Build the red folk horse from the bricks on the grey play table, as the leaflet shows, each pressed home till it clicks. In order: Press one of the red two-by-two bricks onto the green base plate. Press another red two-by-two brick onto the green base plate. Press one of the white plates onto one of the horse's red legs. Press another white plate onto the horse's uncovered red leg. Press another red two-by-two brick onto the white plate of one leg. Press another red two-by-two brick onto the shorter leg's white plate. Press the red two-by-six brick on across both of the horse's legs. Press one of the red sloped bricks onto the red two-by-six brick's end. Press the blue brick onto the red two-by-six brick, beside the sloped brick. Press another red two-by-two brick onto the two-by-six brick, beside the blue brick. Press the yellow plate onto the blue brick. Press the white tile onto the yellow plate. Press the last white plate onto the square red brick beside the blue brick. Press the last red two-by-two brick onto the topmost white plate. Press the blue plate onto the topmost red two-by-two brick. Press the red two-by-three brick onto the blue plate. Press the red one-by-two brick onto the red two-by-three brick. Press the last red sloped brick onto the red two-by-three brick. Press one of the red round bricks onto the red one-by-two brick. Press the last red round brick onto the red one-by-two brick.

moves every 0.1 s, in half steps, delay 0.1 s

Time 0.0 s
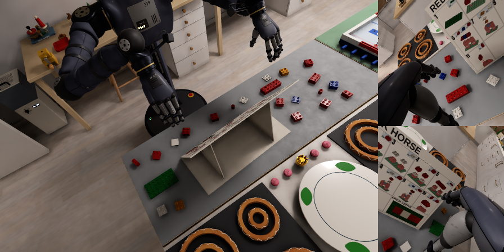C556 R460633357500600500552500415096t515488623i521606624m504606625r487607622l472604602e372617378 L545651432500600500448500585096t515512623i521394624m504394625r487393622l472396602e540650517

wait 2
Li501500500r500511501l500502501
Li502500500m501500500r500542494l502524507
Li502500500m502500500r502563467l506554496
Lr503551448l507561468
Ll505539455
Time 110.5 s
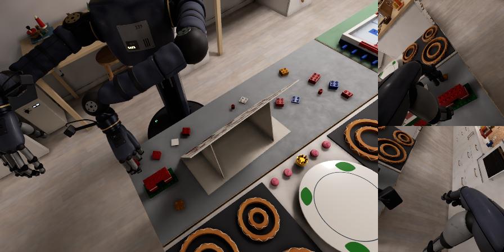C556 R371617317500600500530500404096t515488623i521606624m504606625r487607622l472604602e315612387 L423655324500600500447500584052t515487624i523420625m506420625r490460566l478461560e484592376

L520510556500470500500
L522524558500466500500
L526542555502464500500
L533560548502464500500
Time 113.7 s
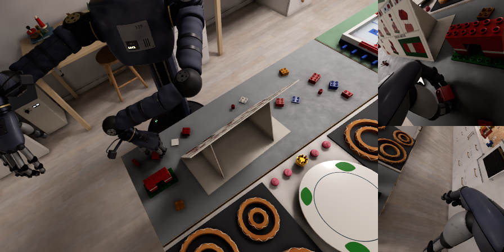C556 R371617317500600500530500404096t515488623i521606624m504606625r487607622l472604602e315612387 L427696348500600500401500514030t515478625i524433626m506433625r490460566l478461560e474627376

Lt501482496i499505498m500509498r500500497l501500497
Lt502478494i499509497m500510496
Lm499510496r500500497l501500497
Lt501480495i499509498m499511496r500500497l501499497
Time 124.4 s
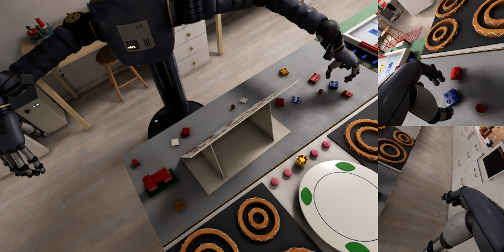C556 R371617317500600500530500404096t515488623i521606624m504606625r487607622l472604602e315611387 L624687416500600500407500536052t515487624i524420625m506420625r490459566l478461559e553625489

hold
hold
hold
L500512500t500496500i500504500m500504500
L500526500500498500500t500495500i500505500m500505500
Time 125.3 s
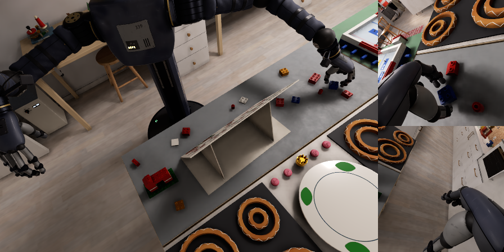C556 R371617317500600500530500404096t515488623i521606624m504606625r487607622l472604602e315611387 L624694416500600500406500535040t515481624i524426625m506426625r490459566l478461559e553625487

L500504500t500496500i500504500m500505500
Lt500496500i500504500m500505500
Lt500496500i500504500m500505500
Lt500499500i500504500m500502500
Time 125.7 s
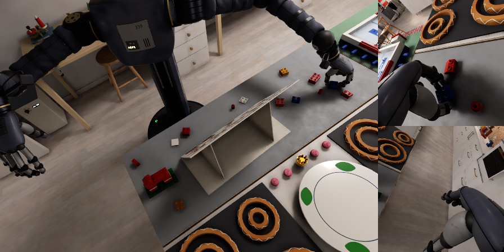C556 R371617317500600500530500404096t515488623i521606624m504606625r487607622l472604602e315611387 L624695416500600500406500535030t515477625i524431625m506433626r490459566l478461559e553625487

Lt500501500i500504501m500500499
Lt500495499i500501500m500503499
Lt501486497i499503499m500506498r500500498l500500498
Lt502478494i499506497m499510497r500500497
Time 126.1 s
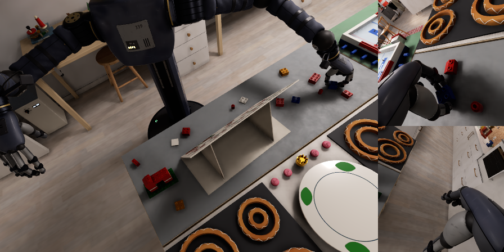C556 R371617317500600500530500404096t515488623i521606624m504606625r487607622l472604602e315611387 L624695416500600500406500535029t515477625i524433626m506433625r490459566l478461559e553625487

Lt502479494i499509497m499510496l501500497
Lm499511496r500500497
Lr500500497l501499498
Ll501499498
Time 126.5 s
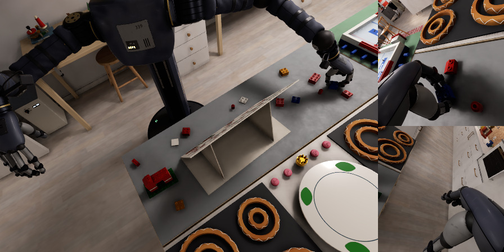C556 R371617317500600500530500404096t515488623i521606624m504606625r487607622l472604602e315611387 L624695416500600500406500535026t515474624i524433625m506433625r490459562l479461556e553625487

L500494500m500511496r500500497l500500498
L498476500500502500500l500500498
L494454499500506500500e494498515
L479432491500514500500t501480495r500499498l500499498e491500521
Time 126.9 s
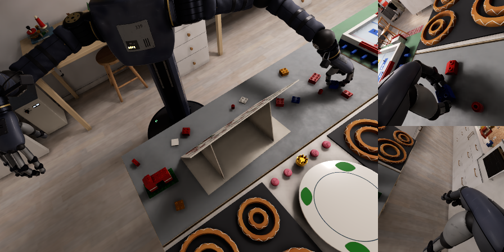C556 R371617317500600500530500404096t515488623i521606624m504606625r487607622l472604602e315611387 L623690416500600500407500537026t515474624i524433625m506434625r490460559l479460553e553625489

L461418483500522500500e489496526
L446416475500526500500e491490523
L437420470500526500500r499499499l500499499e493490519
L433422467500524500500e495496511
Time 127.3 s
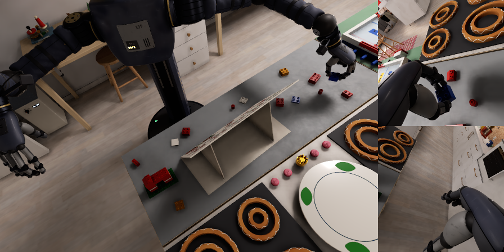C556 R371617317500600500530500404096t515488623i521606624m504606625r487607622l472604602e315612387 L612672411501600500415501553026t515475624i524433625m506434625r490458557l478459552e550624494

L431426467500522502500e497498506
L429428467500522502500r500499499l500500499e500492502
L429428466500522502500e504490497
L429428466500522500500e507496489
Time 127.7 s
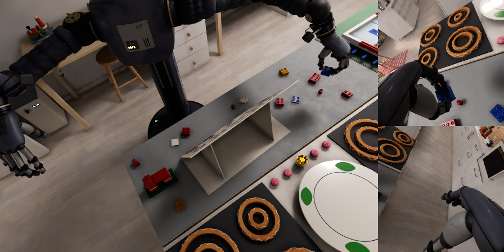C556 R371617317500600500530500404096t515488623i521606624m504606625r487607622l472604602e315611387 L599658405500600500424501565026t515474624i524433625m506434625r490458556l478458551e550622495

L426428464500520500500
L427428466500518502500
L429430466500518502500
L429430466500516502500
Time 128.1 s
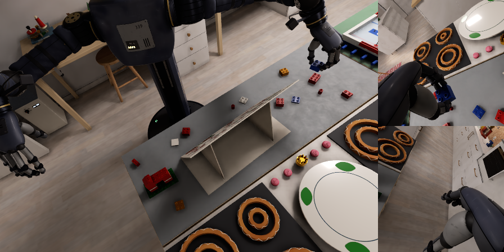C556 R371617317500600500530500404096t515488623i521606624m504606625r487607622l472604602e315611387 L583642397500600500435501576026t515474624i524433625m506434625r490457556l478458551e553620490

L427430466500514500500e520488453
L424432464500512500500
L422434464500512502500
L416444463500510502500
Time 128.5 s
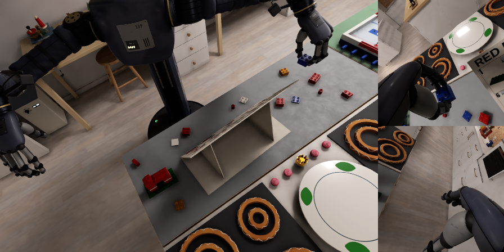C556 R371617317500600500530500404096t515488623i521606624m504606625r487607622l472604602e315611387 L566627389500600499443501582026t515474624i524433625m506434625r490457556l478458551e557616479

L412452462500508500500
L408464462500508500500
L404474463500506502500
L400488463500506502500
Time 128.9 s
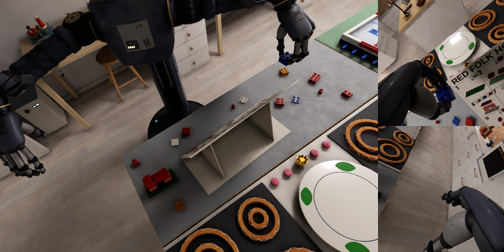C556 R371617317500600500530500404096t515488623i521606624m504606625r487607622l472604602e315611387 L547617381500600500448501586026t515474624i524433625m506434625r490457556l478458551e561609465

L400498463
L400510465500504500500
L401518467
L401526467
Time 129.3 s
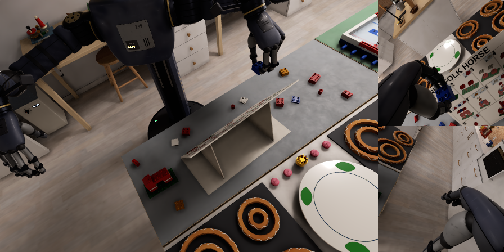C556 R371617317500600500530500404096t515488623i521606624m504606625r487607622l472604602e315611387 L525618373500600500451501587026t515474624i524433625m506434625r490457556l478458551e560603448

L403530469e485470419
L403534469
L403532469t500481495
L403536469
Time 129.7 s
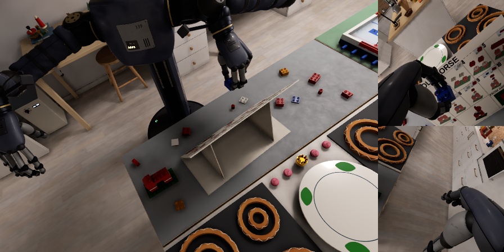C556 R371617317500600500530500404096t515488623i521606624m504606625r487607622l472604602e315611387 L503625366500600500451501587026t515474624i524433625m506434625r490457556l478458551e555597428

L405536469
L407538467e445484407
L408538464
L410540460498500500500
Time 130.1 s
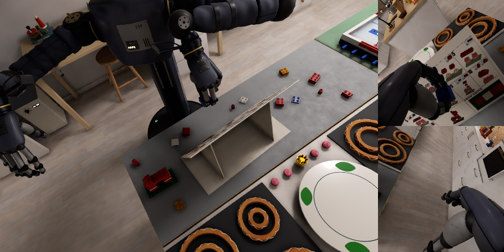C556 R371617317500600500530500404096t515488623i521606624m504606625r487607622l472604602e315612387 L482633359500600500451500587026t515475624i524433625m506434625r490457556l478458551e543594407

L413544456
L418548451
L422550448
L426552444e430516445
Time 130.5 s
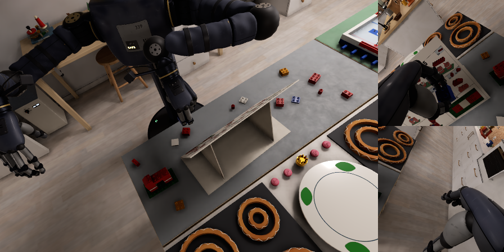C556 R371617317500600500530500404096t515488623i521606624m504606625r487607622l472604602e315611387 L463643349501600500451501587026t515475624i524433625m506434625r490457556l478458551e527598391

L431556441
L439558436
L444560433
L448562431498502502500
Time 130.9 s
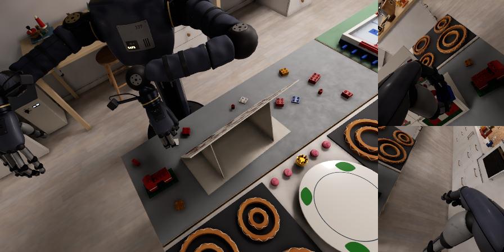C556 R371617317500600500530500404096t515488623i521606624m504606625r487607622l472604602e315611387 L448655335501600500451501587026t515475624i524433625m506434625r490457556l478458551e511604381

L450562432
L455560440e441528480
L463554449
L475542465
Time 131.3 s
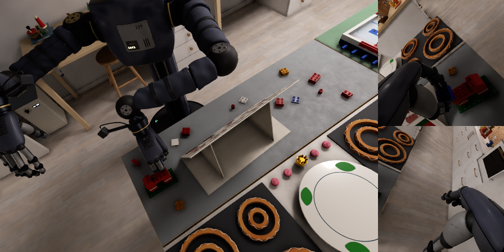C556 R371617317500600500530500404096t515488623i521606624m504606625r487607622l472604602e315612387 L437670320500600500452500588026t515475624i524433625m506434625r490457556l478458551e498611376

L487528482
L497516492
L502508498
hold
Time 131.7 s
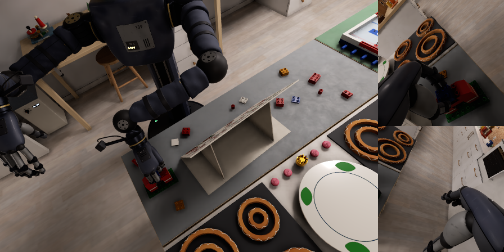C556 R371617317500600500530500404096t515488623i521606624m504606625r487607622l472604602e315612387 L435675318500600499452501588026t515475624i524433625m506434625r490457556l478458551e495614376

L500502500
hold
Lt502480495
L502500502
